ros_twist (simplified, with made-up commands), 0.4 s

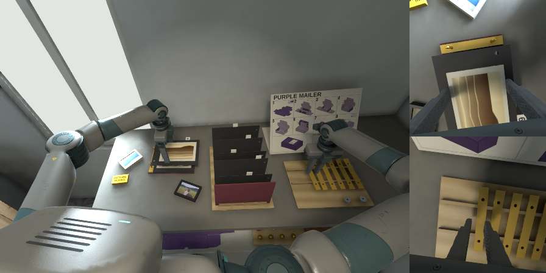R 505 -630 55, 0 0 -100, -11 -99 0, 26. L 712 2 81, 0 0 -100, 99 -16 0, 114. Base. Camera 19 -142 907, 67 -3 -74, -12 -99 -6

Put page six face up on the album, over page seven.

right_twist: {linear: {x: -0.001, y: 0.002, z: 0.001}, angular: {x: 0.00, y: 0.00, z: 0.00}}
right_gripper: {position: 0.026}
left_twist: {linear: {x: 0.008, y: 0.053, z: -0.020}, angular: {x: 0.02, y: -0.01, z: 0.00}}
left_gripper: {position: 0.101}
cmd_vel: {linear: {x: 0.000, y: 0.000}, angular: {z: 0.000}}
